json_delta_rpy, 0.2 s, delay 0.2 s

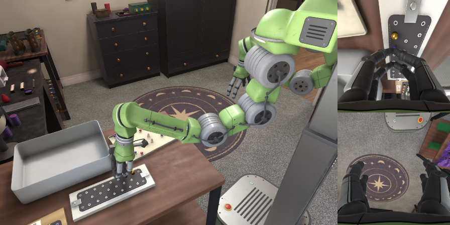R 361 -143 61, 0 0 -100, 0 100 0, 126, tips 18 -74 147, 18 74 147, -18 74 147, -18 -74 147. L 324 650 50, 6 26 -96, -97 24 0, 0, tips 18 5 146, 18 -7 147, -18 -5 146, -18 6 146. Base. Camera -209 836 705, 63 -51 -59, -65 -76 -4

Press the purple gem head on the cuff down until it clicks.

{"right": {"position": {"x": -0.5, "y": 0.0, "z": 0.2}}, "left": {"position": {"x": -0.5, "y": 0.1, "z": -1.3}, "middle": {"middle_x": 0.0, "middle_y": -0.1, "middle_z": -1.0}, "ring": {"ring_x": 0.0, "ring_y": 0.1, "ring_z": -1.0}}}
